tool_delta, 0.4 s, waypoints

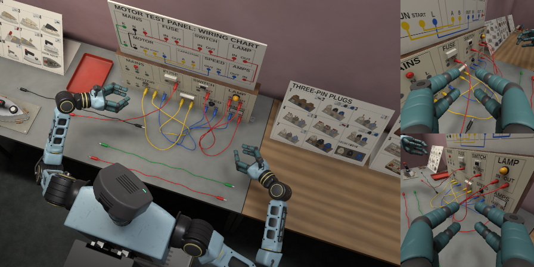R 192 1473 543, -57 29 77, 81 0 59, 22, tips 19 -19 131, 19 19 131, -19 20 131, -19 -19 131. L -261 1411 747, 92 29 27, 28 0 -96, 22, tips 19 19 131, 19 -19 131, -19 -19 131, -19 19 131. Base. Camera 1682, 2 92 39, 100 -2 0

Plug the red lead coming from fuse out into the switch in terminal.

R501500501500500500499t500500500i500500500m500500500r500500500 L500500500500500500501t500500500i500500500m500500500r500501500 B510558501
